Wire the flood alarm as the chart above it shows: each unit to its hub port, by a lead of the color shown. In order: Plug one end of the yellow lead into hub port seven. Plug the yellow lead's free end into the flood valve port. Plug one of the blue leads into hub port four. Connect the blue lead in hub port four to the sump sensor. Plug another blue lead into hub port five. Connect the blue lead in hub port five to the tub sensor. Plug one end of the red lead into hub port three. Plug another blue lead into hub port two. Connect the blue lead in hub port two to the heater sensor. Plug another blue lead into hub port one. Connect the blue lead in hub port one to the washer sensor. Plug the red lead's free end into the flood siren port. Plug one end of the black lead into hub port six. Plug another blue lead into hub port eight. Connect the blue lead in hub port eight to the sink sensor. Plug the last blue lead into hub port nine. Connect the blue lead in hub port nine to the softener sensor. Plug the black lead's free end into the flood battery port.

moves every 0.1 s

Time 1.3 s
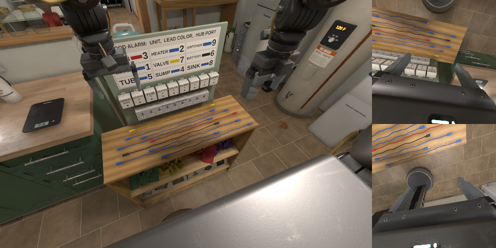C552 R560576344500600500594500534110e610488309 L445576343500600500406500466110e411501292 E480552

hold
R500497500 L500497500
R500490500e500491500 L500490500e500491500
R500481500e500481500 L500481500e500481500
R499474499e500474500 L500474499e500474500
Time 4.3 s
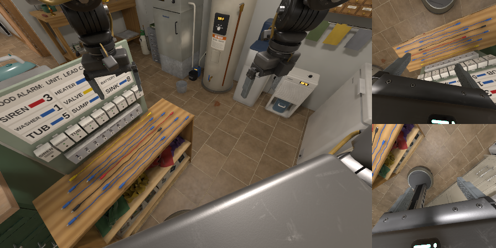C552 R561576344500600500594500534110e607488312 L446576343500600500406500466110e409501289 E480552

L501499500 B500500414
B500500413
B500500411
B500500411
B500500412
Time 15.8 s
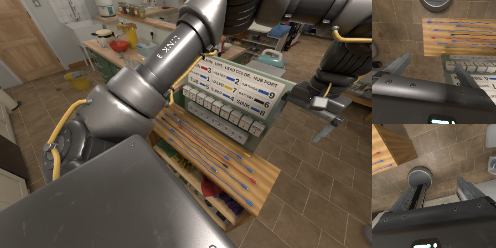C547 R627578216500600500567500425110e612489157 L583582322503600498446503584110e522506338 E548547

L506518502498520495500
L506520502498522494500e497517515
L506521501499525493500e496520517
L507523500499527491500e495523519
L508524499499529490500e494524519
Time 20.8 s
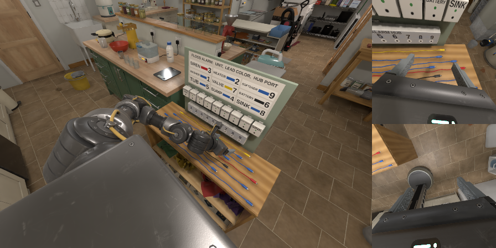C547 R627578216500600500567500425110e612489157 L550645350569561539550500413087e443597364 E548547

L533534473500505501460
L540532478500506501462
L544531495500506501500
L544530512499505501500
L544529524499505501500
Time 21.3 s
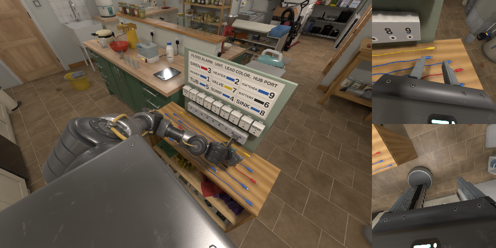C547 R626578216500600500567500425110e612489157 L570660347571562533542500409042e459609357 E548547

L542530527499505501500
L539533527499505501500
L533535522499505501500
L524531515500504501500
L515524510500503501500
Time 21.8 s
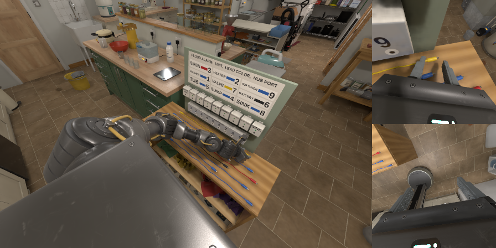C547 R626578216500600500567500425110e612489157 L587676357572564527534501406042e475612354 E548547

L506512505
L501505502
hold
hold
hold
hold
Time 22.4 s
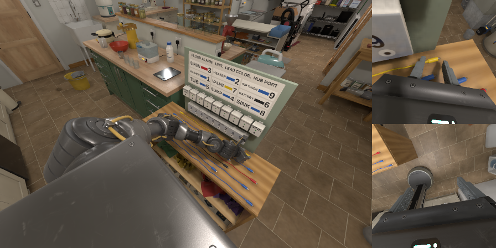C547 R627578216500600500567500425110e612489157 L588679357572564526533500406042e477613352 E548547

L507502506
L514505510
L514508507
L508510501
L503509498
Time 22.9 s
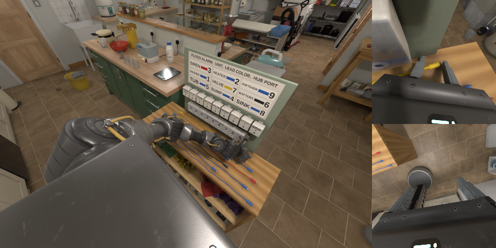C547 R626578216500600500567500425110e612489157 L592682360572564526533500406042e482613350 E548547

L501506498
L499504499
hold
L500501500
hold
L500501500500500500460
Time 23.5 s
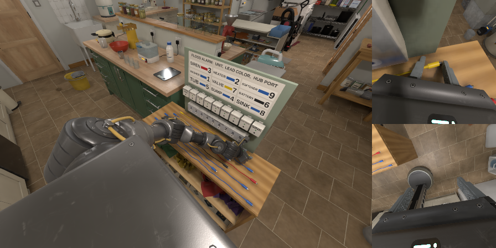C547 R627578216500600500567500425110e612489157 L593683360572564526534500406042e483614350 E548547

L500501500500500500460
L500501500500500500460
L500501500500500500469
hold
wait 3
L499501499499494500500
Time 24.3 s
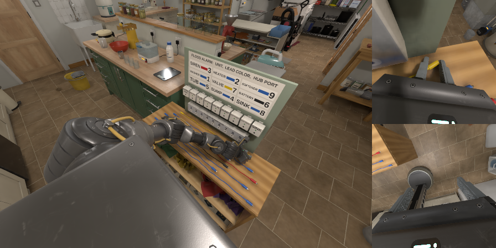C547 R627578216500600500567500425110e612489157 L593683360572564526534500406027e483614349 E548547

L498501499499488500500
L497501497500483500500
L497500497500481501500
L497500496500480501500
L497500497499480500500
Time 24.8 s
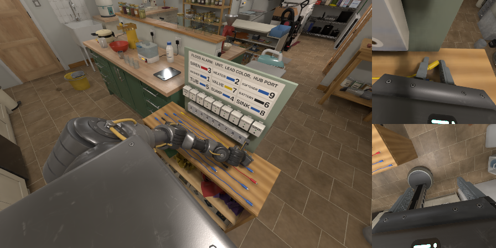C547 R627578216500600500567500425110e612489157 L592683359563564544557500418027e486619344 E548547

L497500497500481500500
L497500497500483500510
L498500498500490500508
hold
L499500500500499500500
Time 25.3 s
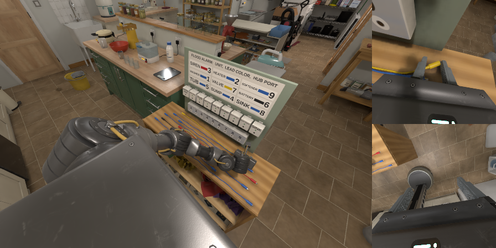C547 R626578216500600500567500425110e612489157 L590683358552564556573500432035e490621339 E548547

L500498500
L500492500500501500500
L499485501500504500500
L497485501500510500500
L495490501500516500500
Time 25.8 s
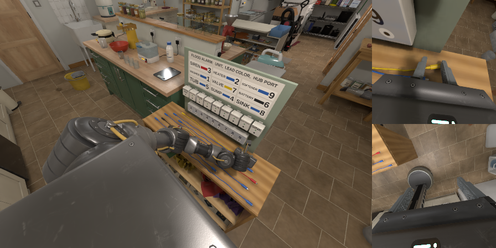C547 R626578216500600500567500425110e612489157 L590679358555564553570500428035e487620342 E548547

L494495501500519500500
L493497501500520500500
L494498500500520500500
L494498500500520500500
L494499500500520500500
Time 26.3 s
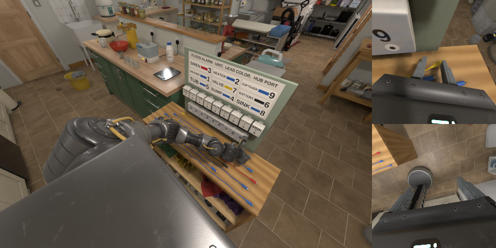C547 R627578216500600500567500425110e612489157 L587677358569564533543501410035e477615351 E548547

L493499500499520500500
L493499500499519500500
L494499500499516500500
L496500500500510500500
hold
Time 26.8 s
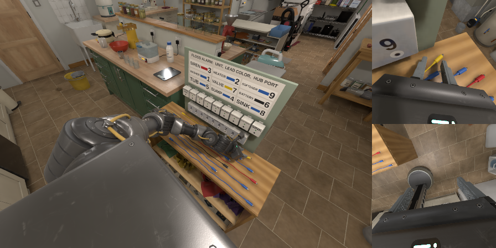C547 R627578216500600500567500425110e612489157 L584677358575564512516500401035e472609356 E548547

hold
L508505496500504500497
L515510494500508500500
L516513493
L511513495
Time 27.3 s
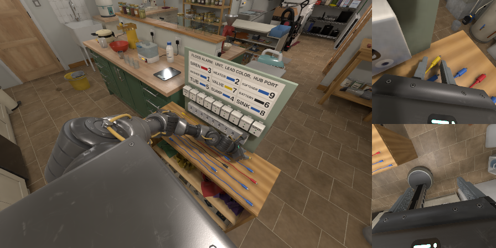C547 R627578216500600500567500425110e612489157 L588680356576564507508500400032e477610355 E548547

L506511496
L504506497
L501503499
L501502499
hold
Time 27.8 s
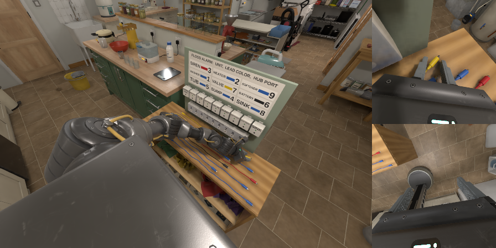C547 R627578216500600500567500425110e612489157 L590683355576564507508500400032e480611353 E548547

hold
L501501500500500500468
hold
hold
L500501501500500500500
L500501500
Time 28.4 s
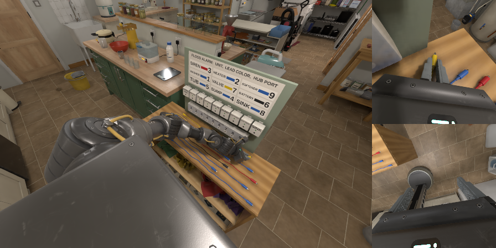C547 R627578216500600500567500425110e612489157 L590683355576564506508500400011e480611353 E548547

hold
L498496499
L495489499500499500500
L488478497497496500500
L476470493494492499500
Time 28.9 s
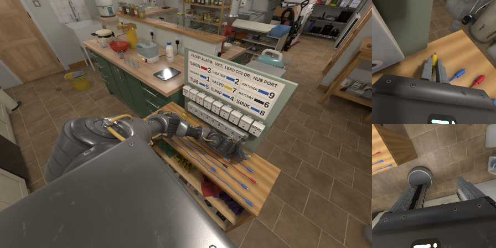C547 R626578216500600500567500425110e612489157 L588679354576564507510499401011e476610355 E548547

L463468488491489498500
L453474485490486498500
L448482485490485497500
L445488487490485497500
L444490494489485496500
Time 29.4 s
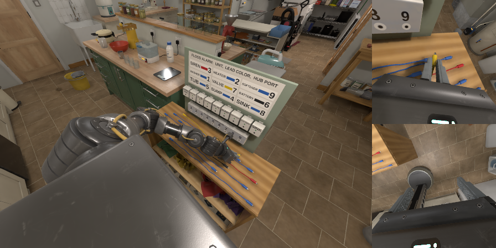C547 R627578216500600500567500425110e612489157 L566668348576563514532483407011e453608358 E548547

L444488505489484495500
L449488520490484494500
L459489536490484494500
L472491548490484494500
L484493555491484494500
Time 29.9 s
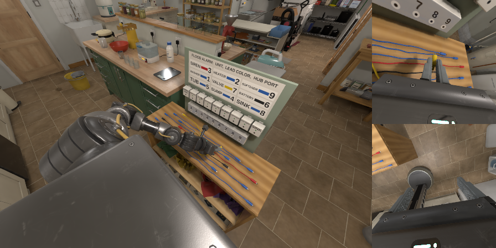C547 R627578216500600500567500425110e613489157 L544662360577560524552463423011e431600358 E548547

L500497554492485494500
L519504546493486493500
L528507535495489495500e528513502
L525506524497493497500
L516501515
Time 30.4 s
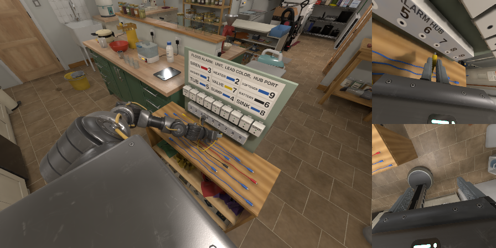C547 R626577216500600500567500425110e612489157 L551663380576556533562451440011e437602359 E548547

L507500506
hold
hold
hold
L503500503
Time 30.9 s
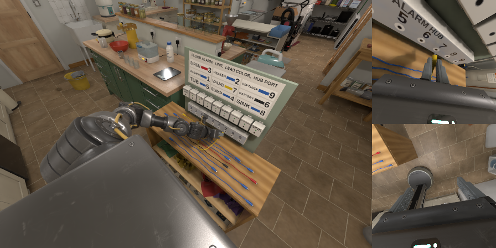C547 R627577216500600500567500425110e612489157 L553663382576556533563450440011e439602360 E548547

L507500506
L509499508
L508499508
L507499508
L508499509
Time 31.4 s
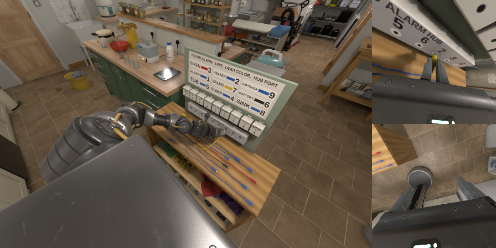C547 R627577216500600500567500425110e612489157 L556663385576556533563450440011e443602361 E548547

L508499510
L508499511
hold
hold
L503498506
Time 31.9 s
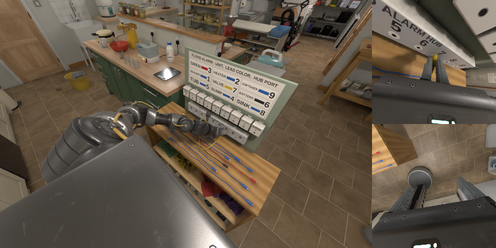C547 R627577216500600500567500425110e612489158 L557663386576557532562450440011e444602361 E548547

L501498503
L499499501
L498499499
L497499499
hold
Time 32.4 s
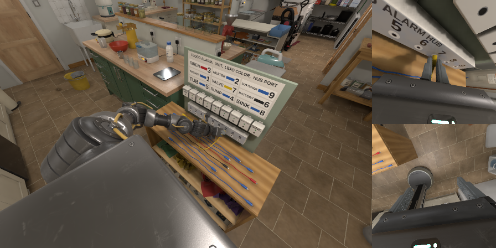C547 R626578216500600500567500425110e612489157 L556663385576556533563450440011e442603360 E548547

R499500500
L497499499500499500500
hold
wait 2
L497499499500500500510
L497499499500500500508
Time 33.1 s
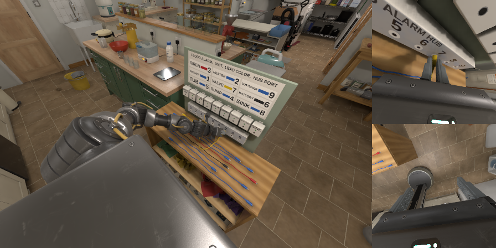C547 R626578216500600500567500425110e612489157 L556663385576556533563450440011e442603360 E548547

hold
R499499499 L498499499
L496497498
L490492495
L480485492502497502500
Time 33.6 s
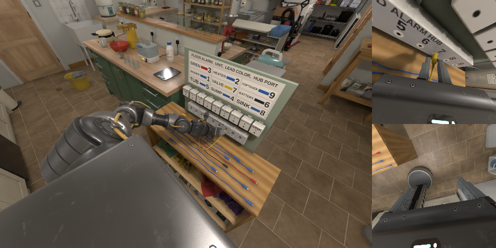C547 R626578216500600500567500425110e612489157 L553661384576556534563450440019e440602360 E548547

L469478488505492505500
L462478493507488508500
L459486507508486510500
R500500499 L459497525508485511523
L459506539507485512500
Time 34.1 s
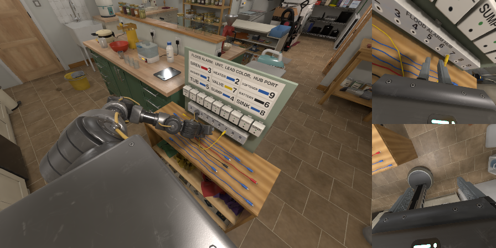C547 R627577216500600500567500425110e612489157 L534655387558561555581468451019e430596361 E548547

L460511547506486511500
L459511550505487511500
L459512548504488510500
L459511548504489509500e497490504
L460511547503490508500
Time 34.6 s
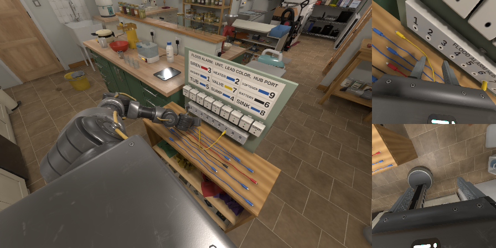C547 R627577216500600500567500425110e612489157 L514661411534563569593486467042e427592362 E548547

L460510547503491508500
L461511547502492507500
L461512546502493506500
L466516544501494505500
L475524541501495505500
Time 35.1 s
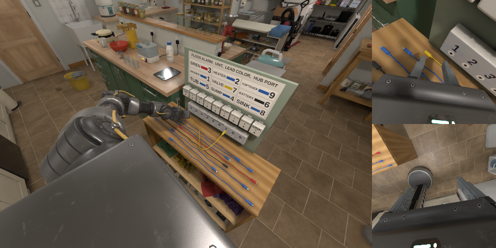C547 R627577216500600500567500425110e612489157 L496667434518564574598497479042e427590363 E548547

L488528533501496504500
L498526522
L503518511500499501500
L503509504
hold
